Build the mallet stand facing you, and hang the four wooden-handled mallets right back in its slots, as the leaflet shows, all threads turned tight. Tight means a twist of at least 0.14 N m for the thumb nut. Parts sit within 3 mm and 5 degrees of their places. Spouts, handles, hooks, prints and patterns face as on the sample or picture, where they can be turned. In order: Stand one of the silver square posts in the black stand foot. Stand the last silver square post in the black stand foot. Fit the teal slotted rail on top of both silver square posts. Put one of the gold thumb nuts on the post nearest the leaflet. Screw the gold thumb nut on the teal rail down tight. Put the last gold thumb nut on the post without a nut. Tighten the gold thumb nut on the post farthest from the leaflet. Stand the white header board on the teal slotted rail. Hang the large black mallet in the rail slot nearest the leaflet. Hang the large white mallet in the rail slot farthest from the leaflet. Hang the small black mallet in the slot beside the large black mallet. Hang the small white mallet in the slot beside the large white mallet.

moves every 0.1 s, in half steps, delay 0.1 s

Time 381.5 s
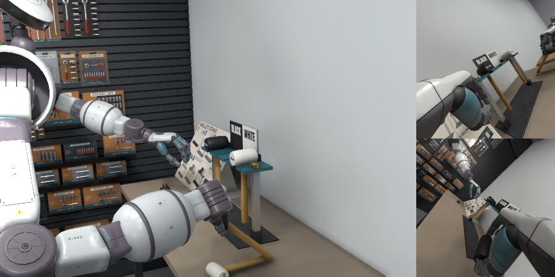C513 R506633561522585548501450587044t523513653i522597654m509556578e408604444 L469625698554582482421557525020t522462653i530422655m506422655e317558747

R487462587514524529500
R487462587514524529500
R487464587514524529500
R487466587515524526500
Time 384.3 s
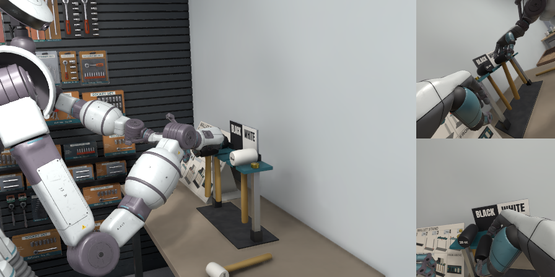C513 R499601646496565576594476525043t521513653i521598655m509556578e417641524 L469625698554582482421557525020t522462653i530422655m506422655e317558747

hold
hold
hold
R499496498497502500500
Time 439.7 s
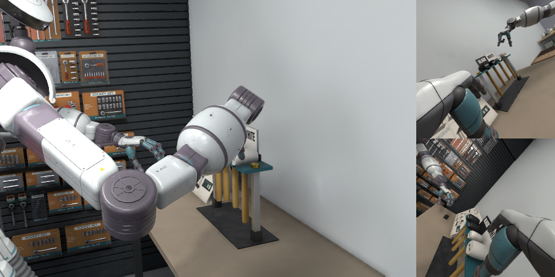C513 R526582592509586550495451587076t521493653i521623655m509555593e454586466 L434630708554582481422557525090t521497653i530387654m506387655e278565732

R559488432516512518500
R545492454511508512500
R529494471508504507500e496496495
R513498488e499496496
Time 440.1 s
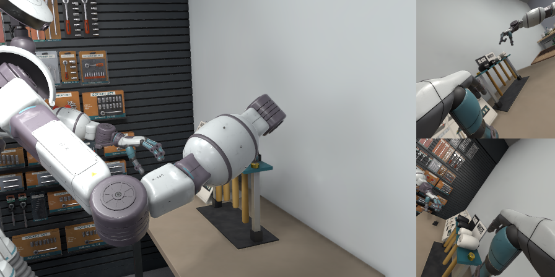C513 R535580582504582557505443582076t521493653i521623655m509555593e452587464 L435630708554582481422557525090t521497653i530387654m506387655e279565732

R506498495501502502500
R500502500
hold
hold
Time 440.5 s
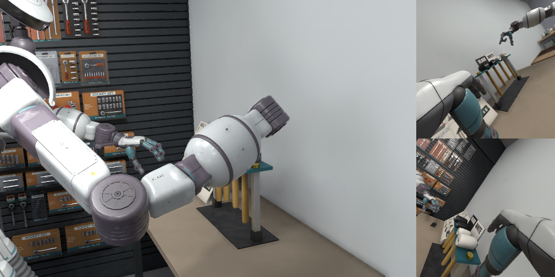C513 R536579581504581558506442581076t521493653i521623655m509555593e452587464 L435630708554582481422557525090t521497653i530387654m506387655e279565732

hold
hold
hold
hold
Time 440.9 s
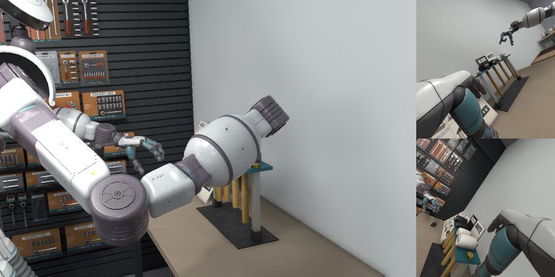C513 R536579581504582558506442581076t521493653i521623655m509555593e452587464 L435630708554582481422557525090t521497653i530387654m506387655e279565732

hold
hold
hold
hold
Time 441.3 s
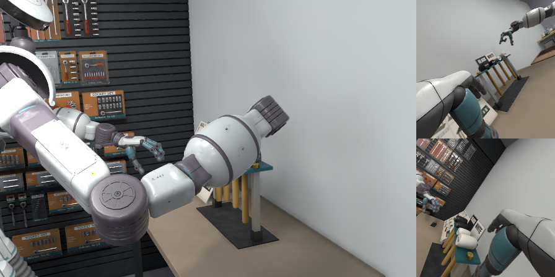C513 R536579581504582558506442581076t521493653i521623655m509555593e452587464 L434630708554582481422557525090t521497653i530387654m506387655e279565732

done
